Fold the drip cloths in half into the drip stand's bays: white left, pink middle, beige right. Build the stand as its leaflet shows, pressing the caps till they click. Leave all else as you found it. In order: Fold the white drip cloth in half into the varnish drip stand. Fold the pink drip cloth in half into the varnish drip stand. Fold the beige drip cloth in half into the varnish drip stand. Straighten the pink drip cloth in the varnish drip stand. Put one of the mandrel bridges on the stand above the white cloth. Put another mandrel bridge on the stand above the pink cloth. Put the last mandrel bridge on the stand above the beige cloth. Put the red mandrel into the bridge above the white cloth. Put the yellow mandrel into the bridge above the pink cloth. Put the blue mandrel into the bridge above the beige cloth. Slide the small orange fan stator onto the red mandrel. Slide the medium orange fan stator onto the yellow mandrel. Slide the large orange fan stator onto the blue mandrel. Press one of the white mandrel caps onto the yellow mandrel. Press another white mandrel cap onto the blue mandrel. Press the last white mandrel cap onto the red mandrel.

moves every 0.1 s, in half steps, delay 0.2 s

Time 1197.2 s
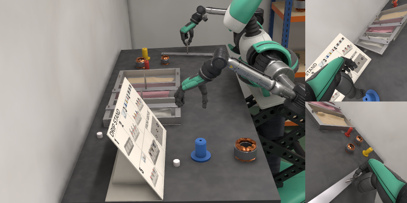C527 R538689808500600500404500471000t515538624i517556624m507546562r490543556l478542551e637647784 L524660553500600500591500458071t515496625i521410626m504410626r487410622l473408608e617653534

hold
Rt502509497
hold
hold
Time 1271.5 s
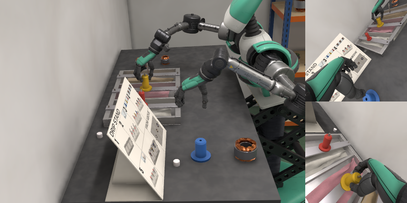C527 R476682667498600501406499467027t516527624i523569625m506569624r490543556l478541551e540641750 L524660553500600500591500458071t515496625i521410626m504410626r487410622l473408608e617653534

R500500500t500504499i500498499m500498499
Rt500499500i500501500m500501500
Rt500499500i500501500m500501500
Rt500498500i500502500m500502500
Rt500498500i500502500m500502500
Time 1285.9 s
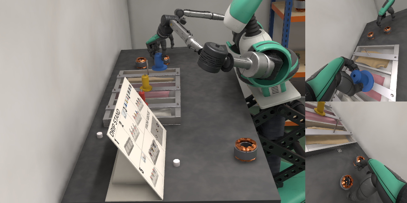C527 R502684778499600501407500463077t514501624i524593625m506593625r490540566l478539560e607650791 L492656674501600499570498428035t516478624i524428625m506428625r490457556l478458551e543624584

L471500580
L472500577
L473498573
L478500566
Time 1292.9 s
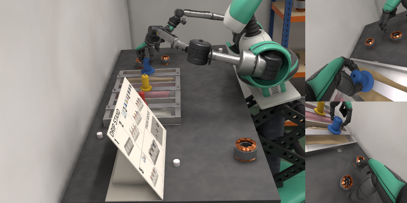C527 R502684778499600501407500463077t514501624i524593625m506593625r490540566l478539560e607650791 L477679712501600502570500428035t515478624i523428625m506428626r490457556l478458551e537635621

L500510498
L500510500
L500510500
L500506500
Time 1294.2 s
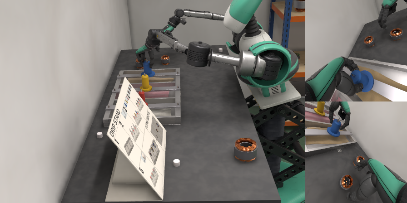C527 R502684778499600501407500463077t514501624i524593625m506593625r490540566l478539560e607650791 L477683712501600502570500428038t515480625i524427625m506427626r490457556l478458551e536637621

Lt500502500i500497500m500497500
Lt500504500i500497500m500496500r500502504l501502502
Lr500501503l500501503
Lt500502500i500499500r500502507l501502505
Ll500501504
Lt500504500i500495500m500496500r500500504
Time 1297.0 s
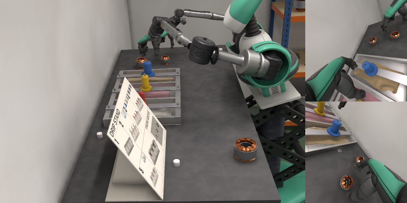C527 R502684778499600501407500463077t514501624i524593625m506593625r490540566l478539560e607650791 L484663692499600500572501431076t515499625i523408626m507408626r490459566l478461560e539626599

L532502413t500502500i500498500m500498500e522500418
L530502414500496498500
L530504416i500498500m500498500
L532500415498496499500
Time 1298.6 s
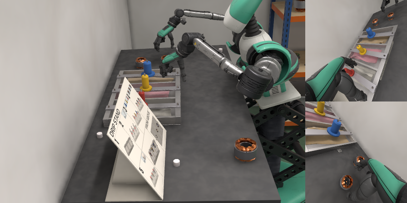C527 R502684778499600501407500463077t514501624i524593625m506593625r490540566l478539560e607650791 L512663620499600500580501439091t515507625i524401626m506401626r490459566l478461560e580638540

R500502500 L541504419t500501500i500499500m500498500
R500506500 L541506419500496498500
R500512500 L542506421500496500500t500502500i500499500m500498500
R498516500 L542508423500496498500m500499500
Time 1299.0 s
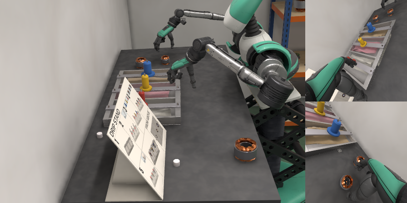C527 R502684778499600501407500463077t514501624i524593625m506593625r490540566l478539560e607650791 L519664605499600500581501441094t515507624i524399625m506399625r490459566l478461560e593644535

R499518502i500499500m500499500 L542510423500496498500t500501500i500499500m500498500e576536497
R499522502500500498500 L545512425500496498500i500499500m500499500e576538505
R500524500e499504502 L545514425500496500500t500502500i500499500m500498500e571542511
R500524498e500496500 L545512425498496500500i500499500m500499500
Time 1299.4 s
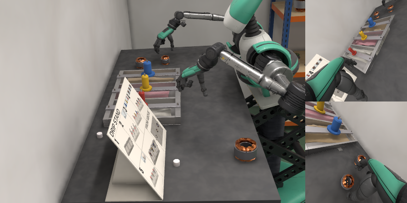C527 R502689779500600501407500463076t514501624i524592625m506593625r490540566l478539560e607651791 L530666586499600500583501444096t515509624i524397625m506397625r490459566l478461560e616653534

R500524500t501501500 L547514426i500498499m500498500
R500524502 L548516428500496498500t500501500m500499500e557532522
R500526500t500502500 L548518428500496498500t500501500m500498500e552540524
R500524500t500501500i500499500m500499500 L548516428500496498500i500496499m500499500
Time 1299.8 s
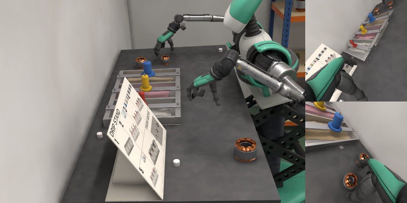C527 R502693778500600501407500463076t515501624i524592625m506592626r490540566l478539560e607650791 L539669572499600500584501446096t515511623i524398625m506395625r490459566l478461560e627659537

R500524500 L550516427500496498500t500501500m500499500
R500522500 L552516429500496500500
R500520500 L552518431500496500500t500501500
R500516500 L553522433500496498500e534526528
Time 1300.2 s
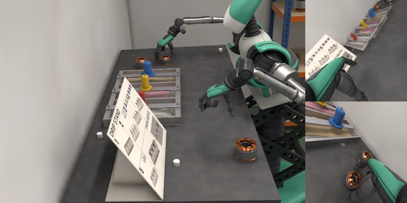C527 R502699779500600501407500463074t515502624i524591625m506592626r490540566l478539560e608651791 L551673555499600500586501449096t515512623i524396625m506394625r490459566l478461560e642668544

R500512500 L553526435
R500508500 L554528437498496500500
R500506500 L555528441
L546522453
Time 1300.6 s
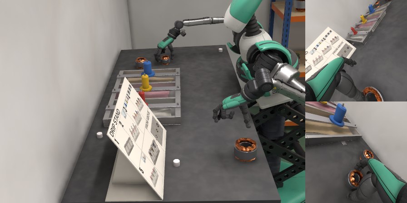C527 R502702779500600501407500463074t515502624i524591625m506592626r490540566l478539560e608650791 L561678542499600500587501451096t515512623i524396625m506394625r490459566l478461560e647672549

L533516467500498498500
L516508481
L505502495
hold
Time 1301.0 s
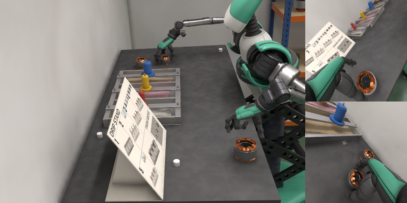C527 R502703778500600501407500463074t515502624i524591625m506592626r490540566l478539560e607650791 L570682533499600500588500453096t515512623i524396625m506394625r490459566l478461560e653674554

hold
hold
hold
hold
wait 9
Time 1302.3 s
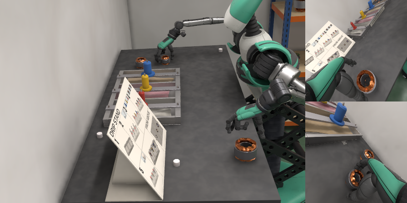C527 R502703779500600501407500463074t515503624i524591625m506591626r490540566l478539560e607650791 L570682533500600500588500453096t515512623i524396625m506394625r490459566l478461560e653674554

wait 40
Rt500504500i500496500m500496500
R500500498t500506500i500498500m500498499
Rt501518500i499492500m500492499r500500498l501501498
Rt500504500i500496500m500496500r500500501l501500500
Rt500503500i500495500m500495501r500500501
Rt500502500i500499500m500499500l500500501
Rt501517498i500492500m500493499r500500498l500501498
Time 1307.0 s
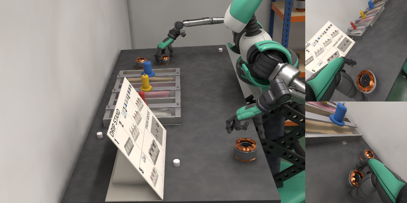C527 R502703778500600501407500463057t515513624i523585625m506585625r490540565l479539559e607650791 L570682533500600500588500453096t515512623i524396625m506394625r490459566l478461560e653674554

Rt502528495i499487499m500487498r500500497l500500497
Rt502527495m500489498r500500497l501500497
Rt500504500i500497500m500498500r500500502l500500502
Rt501517497i499490499m500492499r500500501l500500501
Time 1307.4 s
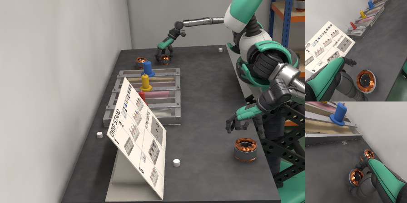C527 R502703778500600501407500463048t516517624i523581626m506580625r490540564l479539557e607650791 L570682533500600500588500453096t515512623i524396625m506394625r490459566l478461560e653674554

Rt502531492i499484498m500485497r500501498l500501498
Rt503536489i499482497m500483496r500500497l501500497
Rt503537488i499481496m500483495r500500497l501501498
Ri498481496r500500497l500500498
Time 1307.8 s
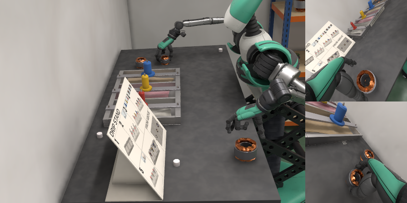C527 R502703778500600501407500463048t515516624i524580626m506579625r490541564l479539557e607650791 L570682533500600500588500453096t515512623i524396625m506394625r490459566l478461560e653674554

Rl500500498
Rt503536489r500500497l500500498
hold
Rr500501498l500501498
hold
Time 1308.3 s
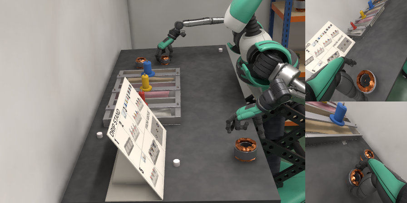C527 R502703778500600501407500463047t515517624i524579625m506579625r490540559l479540553e607650791 L570682533500600500588500453096t515512623i524396625m506394625r490459566l478461560e653674554

hold
Rr499501499l500501499
hold
hold
Rt504537489r500501499
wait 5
R500496500
R502494500
R500488498
R500482500
R500478500
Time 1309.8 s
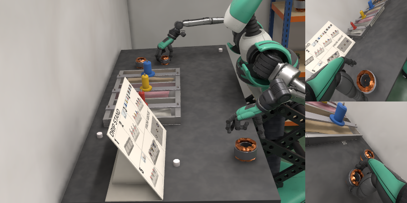C527 R502702778500600501407501463047t516517624i524580625m506579625r490543556l478542551e607650791 L570682533500600500588500453096t515512623i524396625m506394625r490459566l478461560e653674554

R502480500
R500482500
R500486500
hold
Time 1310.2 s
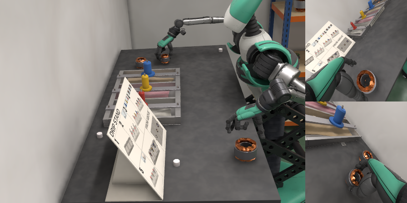C527 R502699778500600501407500463047t516517624i524580625m506579625r490543556l478542551e608650791 L570682533500600500588500453096t515512623i524396625m506394625r490459566l478461560e653674554

hold
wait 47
R502494500
R501490498
R499484496500498500500
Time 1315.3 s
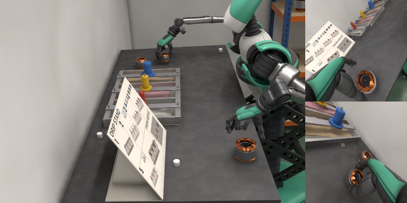C527 R502698778500600501407500463047t516517624i524580625m506579625r490543556l478542551e608650791 L570682533500600500588500453096t515512623i524396625m506394625r490459566l478461560e653674554

R499478494
R499472494
R499466490
R498460484498498500500
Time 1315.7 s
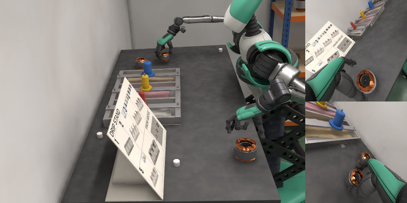C527 R501695778500600501408500462047t516517624i524580625m506579625r490543556l478542551e607650791 L570682533500600500588500453096t515512623i524396625m506394625r490459566l478461560e653674554

R498456478
R496454470500496498500
R494454460500494498500
R494454452500494500500
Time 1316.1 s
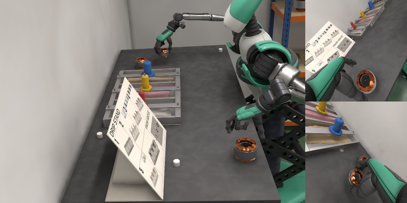C527 R501688775500600500408500461047t516517624i524580625m506579625r490543556l478542551e606650791 L570682533500600500588500453096t515512623i524396625m506394625r490459566l478461560e653674554

R494454444500494500500
R492454436500492500500
R491458432500492500500
R490462428498492500500
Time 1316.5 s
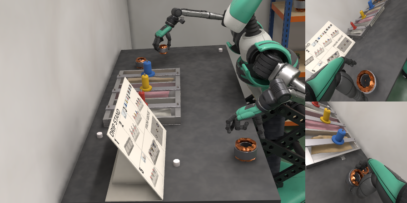C527 R499678763501600500410501457047t516517624i524580625m506579625r490543556l478542551e600648790 L570682533500600500588500453096t515512623i524396625m506394625r490459566l478461560e653674554

R489464426498492500500
R489468426500494500500
R489470424500494500500
R488474422500494500500
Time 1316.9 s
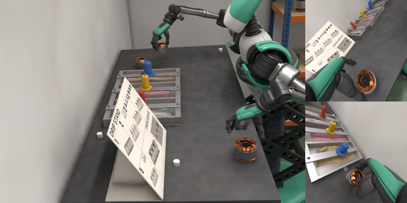C527 R497671750501600500412500452047t516517624i524580625m506579625r490543556l478542551e594647790 L570682533500600500588500453096t515512623i524396625m506394625r490459566l478461560e653674554

R486478423500494500500e453484487
R486484423499494502500e457482484 Le496508499
R488486422499494502500e457484484
R490492422500494500500
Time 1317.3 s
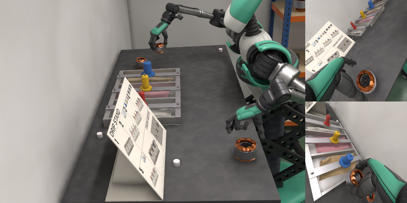C527 R495667733501600500415501448047t516517624i524580625m506579625r490543556l478542551e583645787 L570682533500600500588500453096t515512623i524396625m506394625r490459566l478461560e653674554

R490490420
R490492420498498500500
R492492421498496500500
R490492422500496502500
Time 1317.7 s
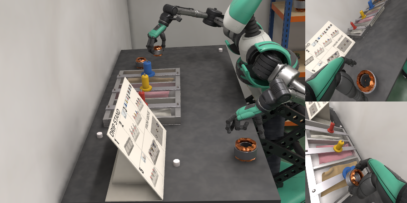C527 R492665716501600500417501445047t516517624i524580625m506579625r490543556l478542551e573642783 L570682533500600500588500453096t515512623i524396625m506394625r490459566l478461560e652675554

R490494420500496502500
R490494420e453484462
R490494422498496500500e457478460
R490492422
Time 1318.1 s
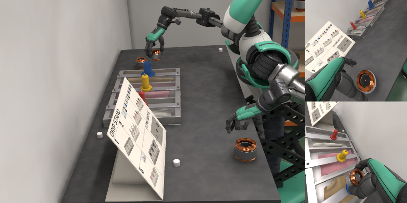C527 R489664697500600500418500442047t516517624i524580625m506579625r490543556l478542551e559639774 L570682533500600500588500453096t515512623i524396625m506394625r490459566l478461560e652675554

R490494422500496502500
R488496421500496502500
R486496421
R488496421498498500500
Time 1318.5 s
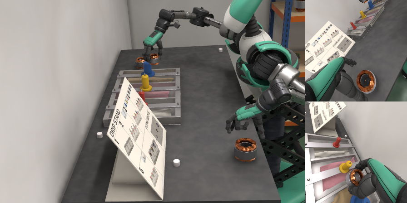C527 R487664680500600501420500440047t516517624i524580625m506579625r490543556l478542551e550636763 L570682533500600500588500453096t515512623i524396625m506394625r490459566l478461560e652675554

R488496422e467484442
R486496423
R483494424
R482498422
